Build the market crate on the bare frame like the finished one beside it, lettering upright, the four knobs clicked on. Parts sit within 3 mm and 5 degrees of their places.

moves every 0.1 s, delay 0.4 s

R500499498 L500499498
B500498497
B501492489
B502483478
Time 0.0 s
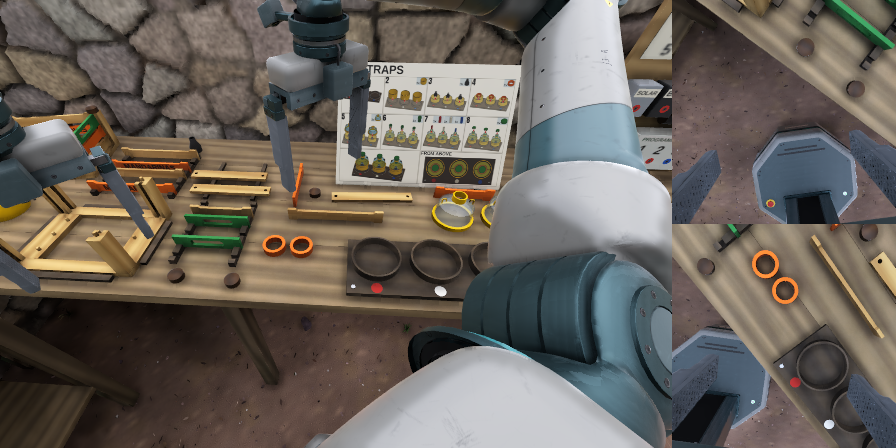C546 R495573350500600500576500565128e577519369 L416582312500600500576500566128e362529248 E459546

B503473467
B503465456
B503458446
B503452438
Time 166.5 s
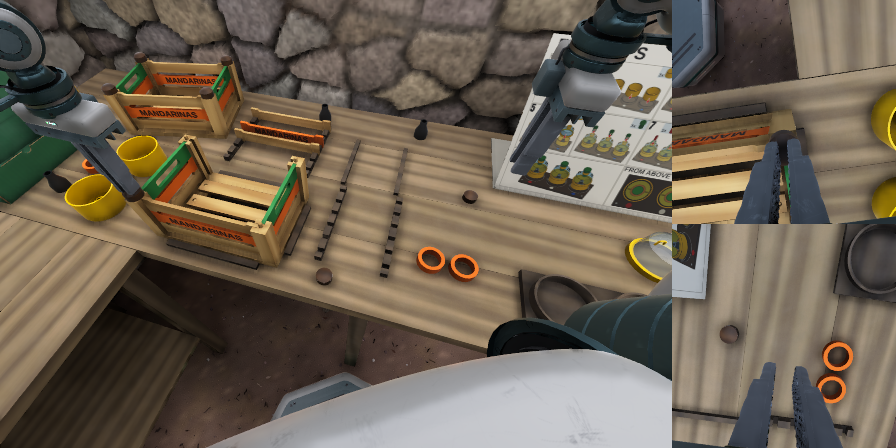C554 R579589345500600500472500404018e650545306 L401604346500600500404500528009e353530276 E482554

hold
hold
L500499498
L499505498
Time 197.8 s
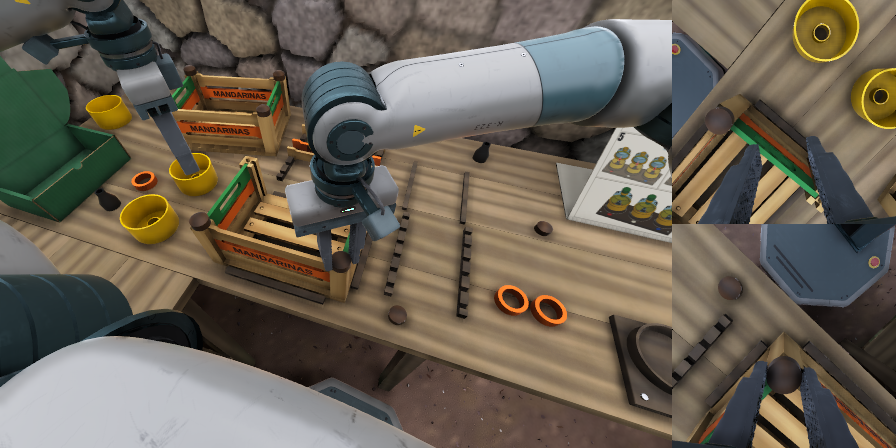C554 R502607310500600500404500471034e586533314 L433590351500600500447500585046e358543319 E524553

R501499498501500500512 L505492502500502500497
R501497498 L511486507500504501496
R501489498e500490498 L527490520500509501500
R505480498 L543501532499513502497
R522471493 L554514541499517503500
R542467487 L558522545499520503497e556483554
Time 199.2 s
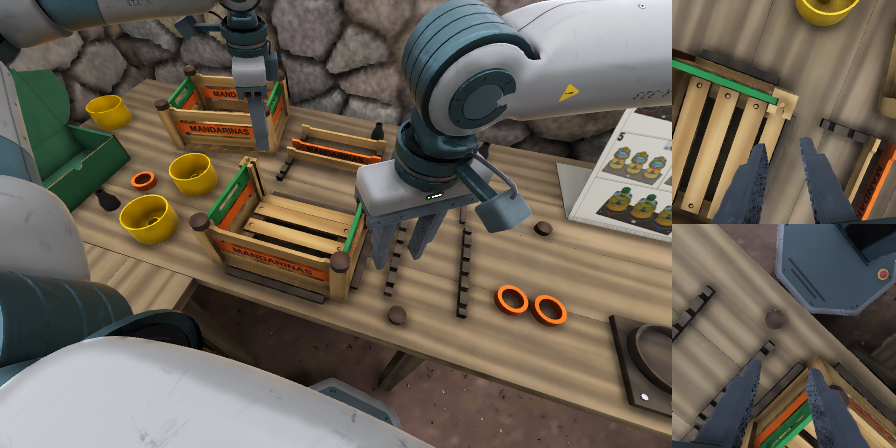C554 R528593302500600501404500471046e616525297 L467599378493600498489501599030e395533352 E524553

R576492472e559511419 L542536534502517502500
R576492471e553512413 L531536525502513501500
R575491471 L517531514502509501500
R575491471 L507523506
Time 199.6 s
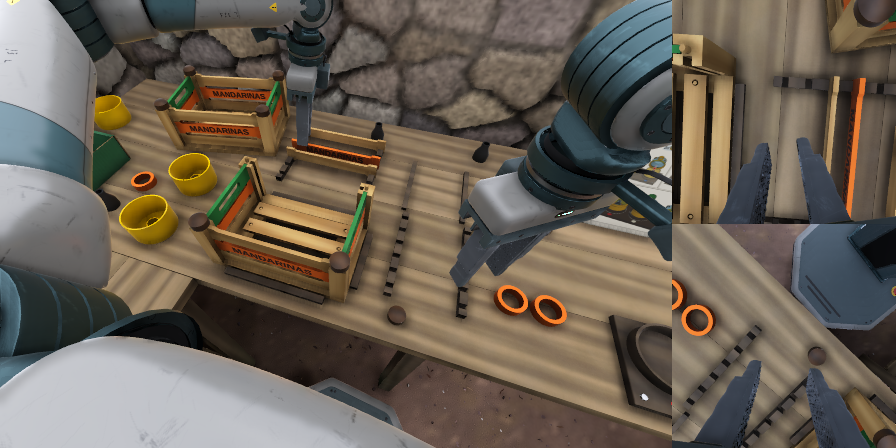C554 R554590294499600501404499471046e640528275 L486610394488599501516501599027e418536362 E524553

R574491471 L501513502
R575492471
R575492470
R575492470e507518415
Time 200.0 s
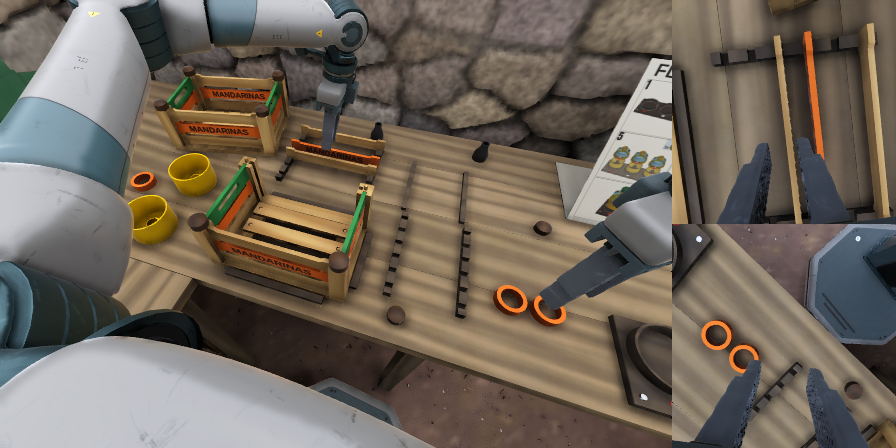C554 R579588285499600501404499471046e657533244 L496622402486599504530501595027e428542365 E524553

R573493470e501516422
R570496471e496513431
R561503474
R549511479
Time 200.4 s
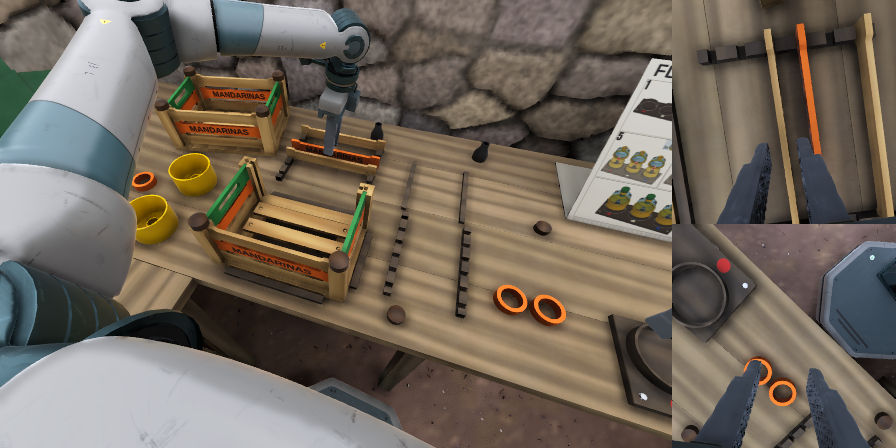C554 R605585276499600501404499471046e663540213 L496624403487599505531500595027e428543365 E524553

R532515486
R517515493
R507510498
hold
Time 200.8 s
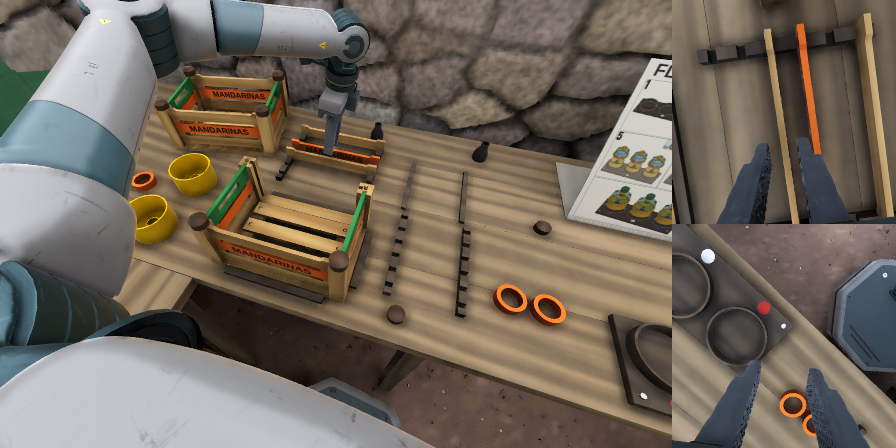C553 R625584267499600501404499471046e662544195 L496624403487599505531500595027e428543366 E524553

hold
hold
hold
hold
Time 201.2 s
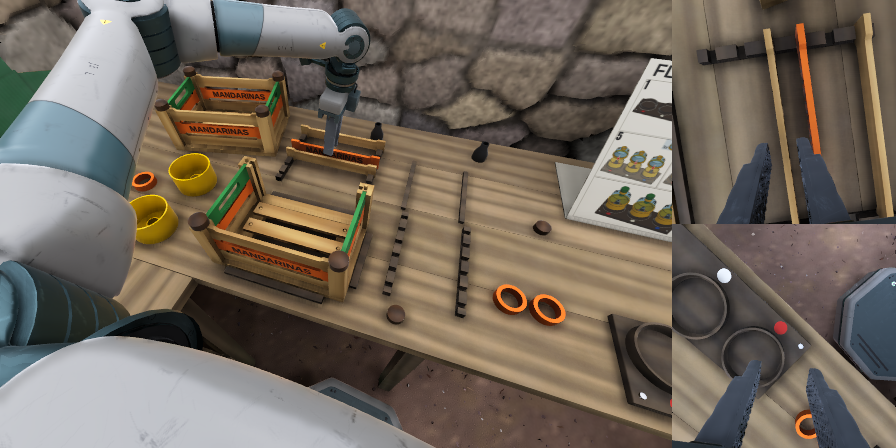C554 R634589264499600500404499471046e660547187 L496624403487599505531500595027e428543366 E524553

hold
R497498500
hold
hold
R498499500
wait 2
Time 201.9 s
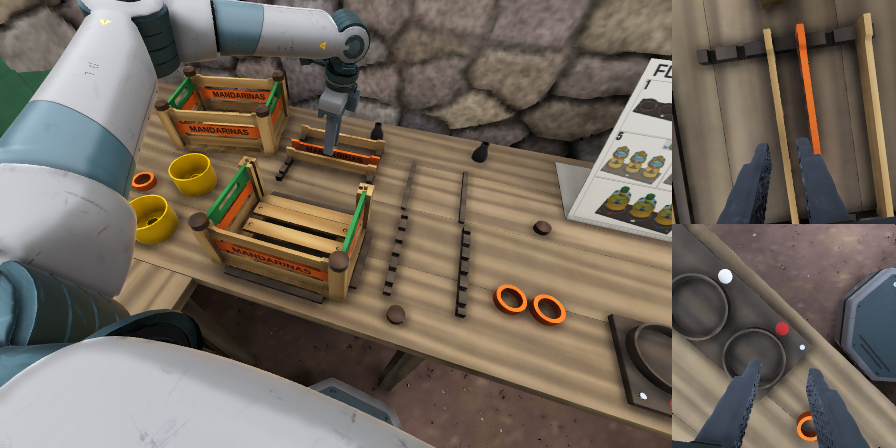C554 R634590264500600500404500471046e660546187 L496624403487599505531500595027e428543366 E524553

hold
L499508499
L499518499
L499527499
L499529499
L499524499
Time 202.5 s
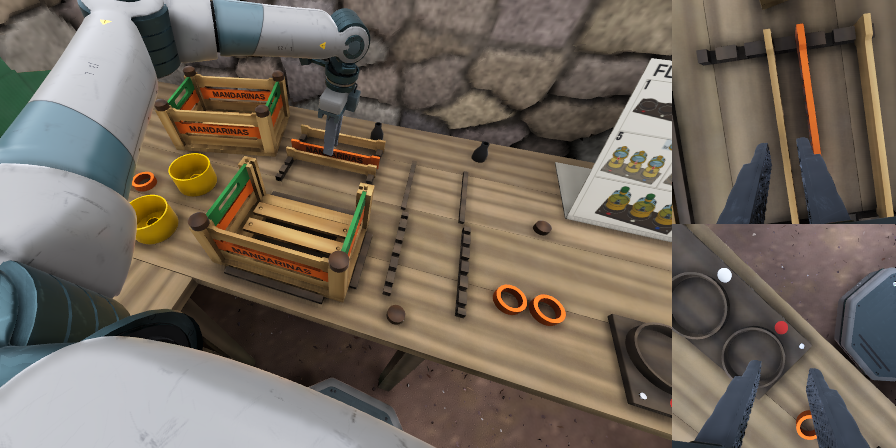C554 R634590264500600500404500471046e660546187 L496624403487599505531500595027e428543366 E524553

L499517499
L499509499
hold
hold
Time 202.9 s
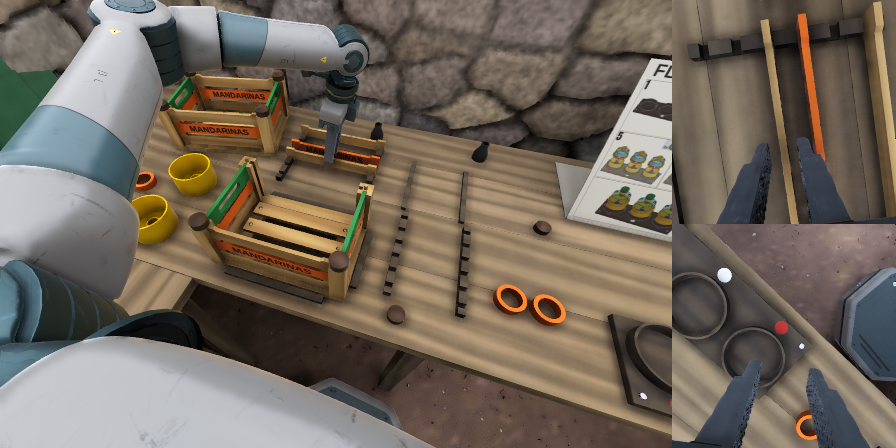C554 R634590264500600500404500471046e660546187 L496631403486599504531500595027e429547366 E524553

L499499499500500500473
hold
hold
L499499500
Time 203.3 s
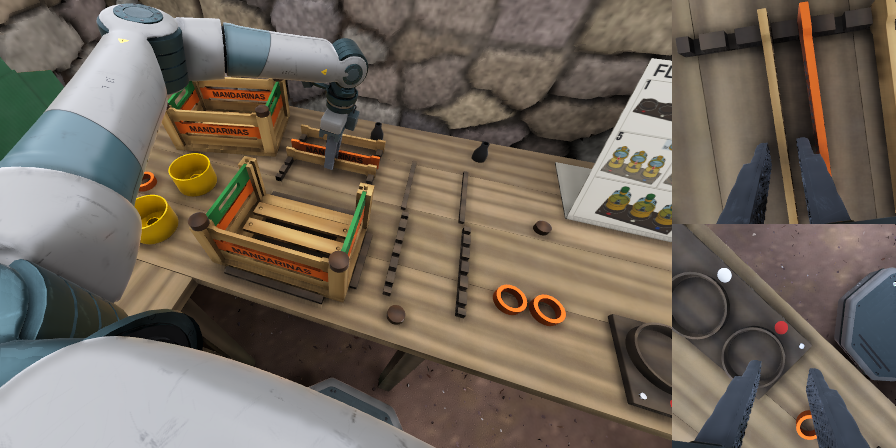C554 R634590264500600500404500471046e660546187 L496636403487599505531500595027e429549366 E524553

hold
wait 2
L499492499
L498482498
L497467495499500500500
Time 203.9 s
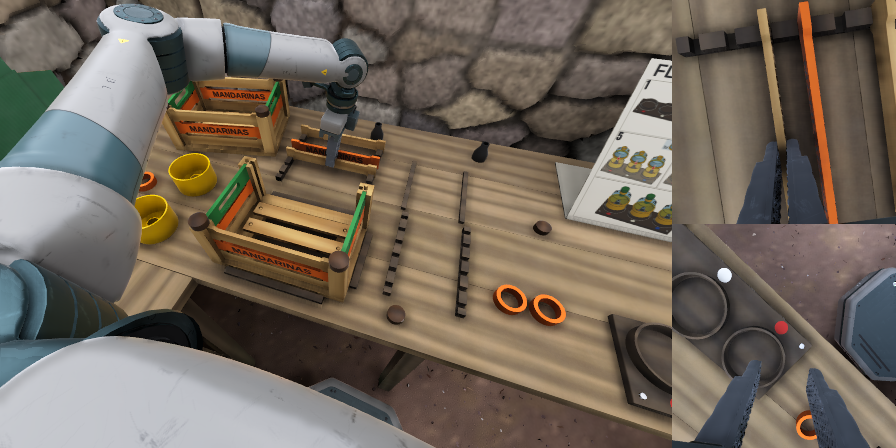C554 R634590264500600500404500471046e660546187 L496636403486599505531500595007e429549366 E524553

L495455489498500500500
L490447474496500501500e489471496
L486444459495500502500
L481445446493500503500
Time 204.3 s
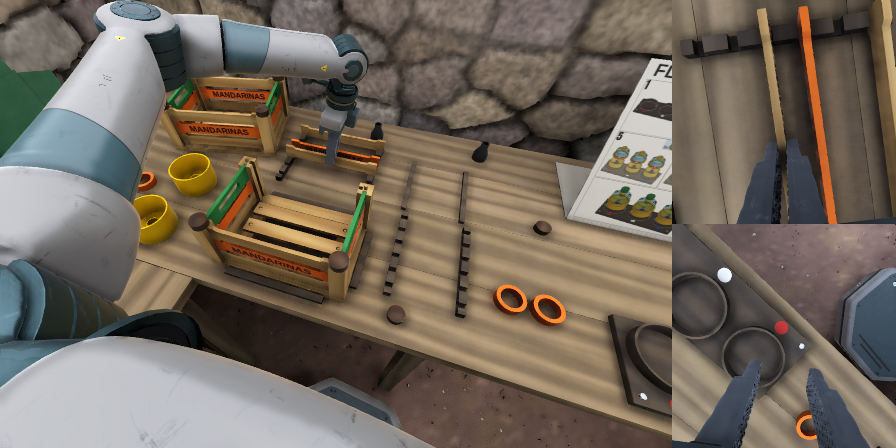C554 R634590264500600500404500471046e660546187 L496633403486599505531500595007e429548366 E524553

L479448439492500504500
L477452437492500504500
L478458438492500504500
L480472444493500503500e484485492
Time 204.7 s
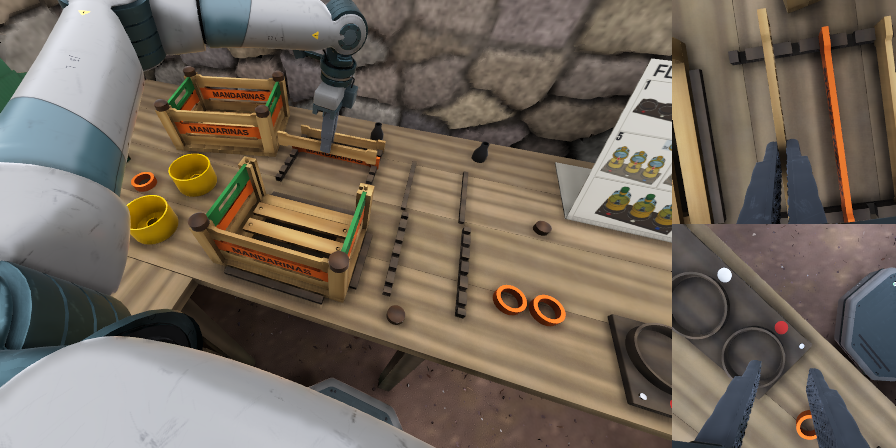C554 R634590264500600500404500471046e660546187 L492614391485599500531505595007e422537364 E524553

L483488454494500503500
L489503470
L494511484
L497510494
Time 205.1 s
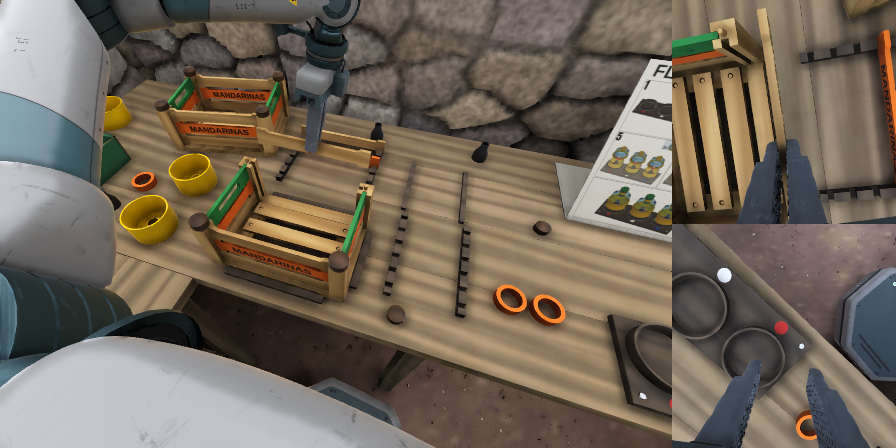C553 R634590264500600500404500471046e660546187 L485599371481598493531513594007e414530361 E524553

hold
L499501499
hold
hold
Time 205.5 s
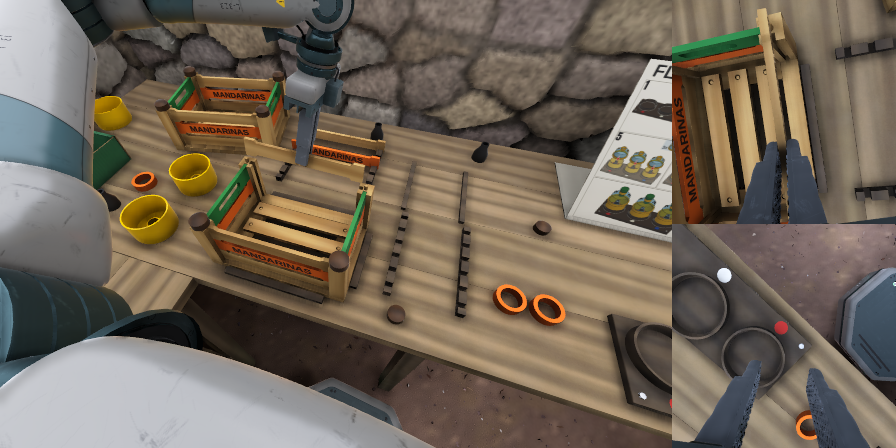C553 R634590264500600500404500471046e660546187 L483601364479597489531517594007e412531360 E524553

R499499499
L499503500
L499508500499499500500
L499511499
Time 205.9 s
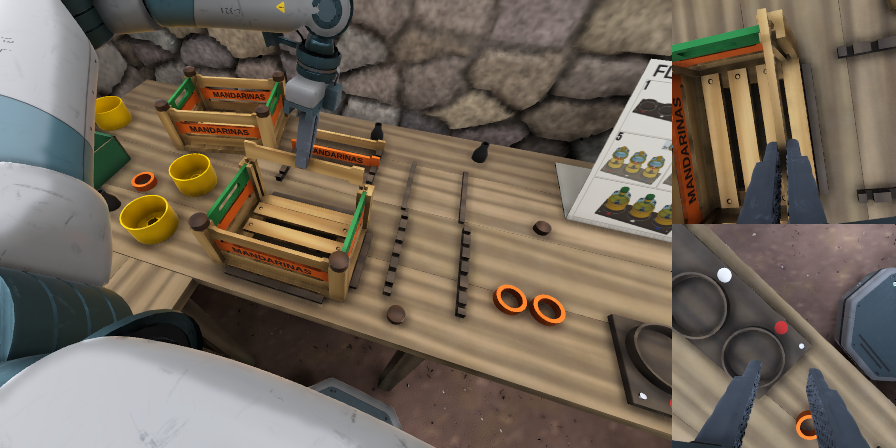C553 R634590264500600500404500471046e660546187 L483602364480597489531517594007e412531360 E524553

L500509499
L501506499500500499500
L501503500500500498500
L500502500501500498500
L499501501503500498500
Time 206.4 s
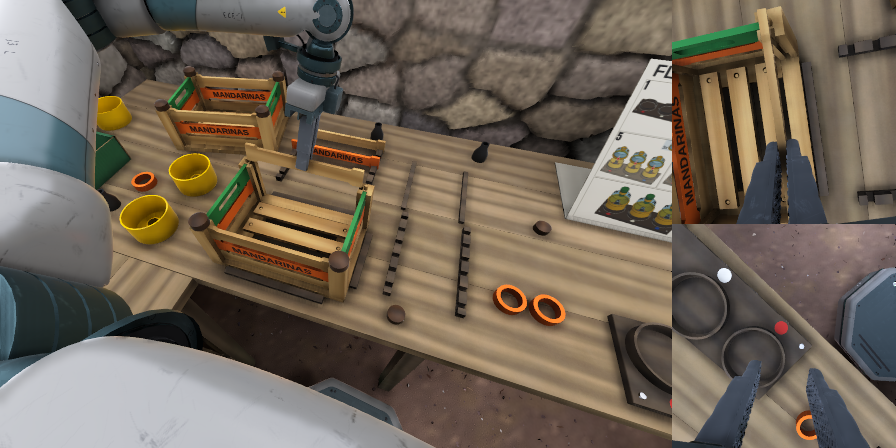C553 R634590264500600500404500471046e660546187 L483604364479597488530518594007e412532360 E524553

L499502500506500497500
L499502499509500497500
L498504499511500496500
L498507498511500496500
